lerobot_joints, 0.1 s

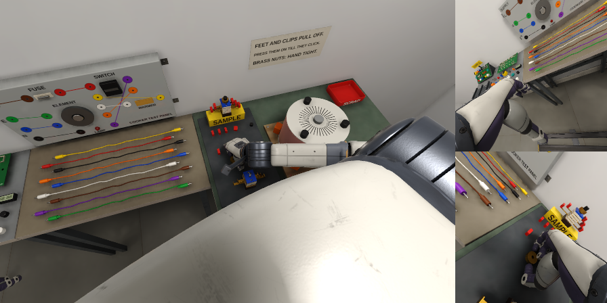R joints -1 51 -44 108 0 -50 65, 406 -270 790, 0 0 -100, 100 -5 0, 17, tips 17 24 107, 17 70 107, 7 43 75, -10 40 66, -21 39 59. L joints 44 97 -98 133 -1 -36 90, 319 380 932, 0 0 -100, -100 0 0, 96, tips 15 12 123, 21 -106 124, 4 -106 125, -13 -107 122, -28 -104 102. Torso joints 830. Base. Head -34 60. Camera 105 -37 1524, 41 -28 -87, -56 -83 0
{"right_j1.pos": -1.2, "right_j2.pos": 50.8, "right_j3.pos": -43.9, "right_j4.pos": 108.4, "right_j5.pos": -0.2, "right_j6.pos": -49.6, "right_j7.pos": 65.3, "right_grip.pos": 18, "right_thumb_x.pos": 16.9, "right_thumb_y.pos": 24.2, "right_thumb_z.pos": 106.6, "right_index_x.pos": 17.2, "right_index_y.pos": 69.5, "right_index_z.pos": 107.4, "right_middle_x.pos": 6.5, "right_middle_y.pos": 43.4, "right_middle_z.pos": 74.6, "right_ring_x.pos": -10.1, "right_ring_y.pos": 40.1, "right_ring_z.pos": 66.2, "right_little_x.pos": -21.3, "right_little_y.pos": 39.0, "right_little_z.pos": 59.5, "left_j1.pos": 44.5, "left_j2.pos": 97.2, "left_j3.pos": -98.4, "left_j4.pos": 132.8, "left_j5.pos": -1.4, "left_j6.pos": -35.7, "left_j7.pos": 90.2, "left_grip.pos": 100, "left_thumb_x.pos": 15.1, "left_thumb_y.pos": 12.0, "left_thumb_z.pos": 123.1, "left_index_x.pos": 21.1, "left_index_y.pos": -105.7, "left_index_z.pos": 124.2, "left_middle_x.pos": 4.0, "left_middle_y.pos": -106.2, "left_middle_z.pos": 125.3, "left_ring_x.pos": -12.5, "left_ring_y.pos": -106.9, "left_ring_z.pos": 121.5, "left_little_x.pos": -28.1, "left_little_y.pos": -104.4, "left_little_z.pos": 102.2, "t1.pos": 830.0, "forward.pos": 0.0, "left.pos": 0.0, "turn_left.pos": 0.0, "pan.pos": -34.1, "tilt.pos": 60.3}

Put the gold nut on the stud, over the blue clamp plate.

{"right_j1.pos": -1.2, "right_j2.pos": 50.7, "right_j3.pos": -43.9, "right_j4.pos": 108.3, "right_j5.pos": -0.3, "right_j6.pos": -49.6, "right_j7.pos": 65.3, "right_grip.pos": 16, "right_thumb_x.pos": 16.9, "right_thumb_y.pos": 27.1, "right_thumb_z.pos": 106.7, "right_index_x.pos": 17.2, "right_index_y.pos": 66.6, "right_index_z.pos": 107.9, "right_middle_x.pos": 6.5, "right_middle_y.pos": 43.4, "right_middle_z.pos": 74.9, "right_ring_x.pos": -10.2, "right_ring_y.pos": 40.1, "right_ring_z.pos": 66.4, "right_little_x.pos": -21.1, "right_little_y.pos": 39.5, "right_little_z.pos": 59.1, "left_j1.pos": 44.5, "left_j2.pos": 97.2, "left_j3.pos": -98.4, "left_j4.pos": 132.8, "left_j5.pos": -1.4, "left_j6.pos": -35.7, "left_j7.pos": 90.1, "left_grip.pos": 100, "left_thumb_x.pos": 15.1, "left_thumb_y.pos": 12.0, "left_thumb_z.pos": 123.1, "left_index_x.pos": 21.1, "left_index_y.pos": -105.7, "left_index_z.pos": 124.2, "left_middle_x.pos": 4.0, "left_middle_y.pos": -106.2, "left_middle_z.pos": 125.3, "left_ring_x.pos": -12.5, "left_ring_y.pos": -106.9, "left_ring_z.pos": 121.5, "left_little_x.pos": -28.1, "left_little_y.pos": -104.4, "left_little_z.pos": 102.2, "t1.pos": 830.0, "forward.pos": 0.1, "left.pos": 0.2, "turn_left.pos": 0.0, "pan.pos": -34.2, "tilt.pos": 60.2}
